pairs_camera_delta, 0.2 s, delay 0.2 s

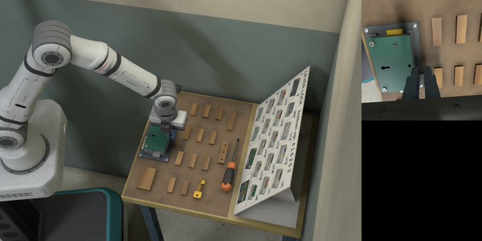R -30 47 1750, 8 55 83, 96 17 -21, 8. Base. Camera 1544, -8 -55 -83

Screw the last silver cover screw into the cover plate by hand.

position x=-20 y=-6 z=+6 rotation rx=+0.1 ry=-0.2 rz=+0.2 grip=-8 | base forward=+0 left=+0 turn_left=+0.0
